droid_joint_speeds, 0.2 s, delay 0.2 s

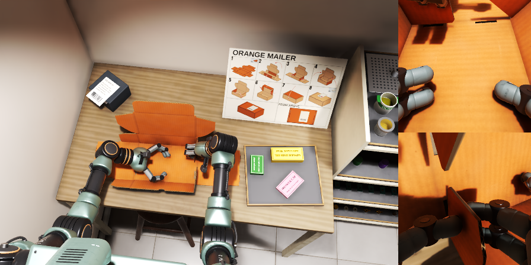R joints 24 -3 70 23 -85 -88, 576 -107 38, 15 44 -88, -1 90 45, 1, tips 0 -11 127, 12 7 132, -12 7 131. L joints 20 -5 56 54 -75 -15, 531 -5 15, 11 -83 -54, -99 -4 -14, 55, tips 0 36 134, 12 -36 136, -12 -36 136. Torso joints 780. Base. Camera 41 -193 1398, 42 5 -91, 12 -99 0

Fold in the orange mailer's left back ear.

[0.03, 0.01, -0.20, 0.03, 0.14, -0.06, 1.00, 0.000, 0.000, 0.000, 0.000, 0.000, 0.000, 0.000, 0.000, 0.000, 0.00, 0.00, 0.01, 0.00, 0.00, 0.00, 0.60, 0.000, 0.000, 0.000, 0.000, 0.000, 0.000, 0.000, 0.000, 0.000, -0.001, -0.002, 0.000, 0.00]
